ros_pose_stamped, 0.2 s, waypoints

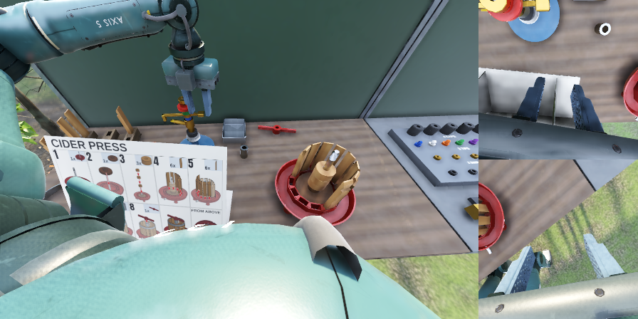R 338 -391 312, 27 0 -96, 0 -100 0, 66. L 429 272 266, 1 0 -100, 17 -99 0, 36. Base. Head 22 50. Camera 100 28 536, 59 24 -77, 37 -93 0
right_pose: {position: {x: 0.3381, y: -0.3912, z: 0.3116}, orientation: {x: -0.991, y: 0.001, z: -0.134, w: 0.000}}
right_gripper: {position: 0.0664}
left_pose: {position: {x: 0.4295, y: 0.2721, z: 0.2656}, orientation: {x: -0.996, y: -0.085, z: -0.004, w: 0.000}}
left_gripper: {position: 0.0358}
base: {forward: 0.0000, left: 0.0000, turn_left: 0.000}
head: {pan: 0.379, tilt: 0.880}

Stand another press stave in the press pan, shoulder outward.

right_pose: {position: {x: 0.3383, y: -0.3914, z: 0.3116}, orientation: {x: -0.991, y: 0.001, z: -0.134, w: 0.000}}
left_pose: {position: {x: 0.4342, y: 0.3331, z: 0.2686}, orientation: {x: -0.986, y: -0.167, z: -0.002, w: 0.005}}
base: {forward: -0.0001, left: 0.0001, turn_left: 0.000}
head: {pan: 0.378, tilt: 0.878}
